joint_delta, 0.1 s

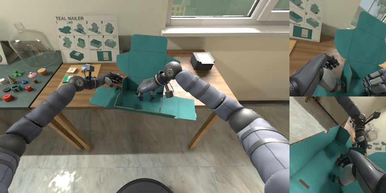R joints 57 24 -58 87 75 -69 -41, 554 -10 799, 15 1 -99, 3 100 1, 35, tips 15 22 125, 21 72 126, 4 72 125, -13 73 122, -27 75 109. L joints 42 41 -44 84 88 -37 31, 637 133 828, -1 -84 -55, -100 1 0, 56, tips 14 -12 124, 21 -82 125, 4 -83 126, -13 -82 121, -28 -84 109. Torso joints 590. Base. Head 0 49. Camera 126 0 1299, 66 0 -75, 0 -100 0

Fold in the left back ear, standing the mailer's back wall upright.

R498497495494495501500506t500499500i501510501m500500500r500500500l500499500 L469456537472579522440486t501492500i500508500m500511500r500508500l500511500 B500500500
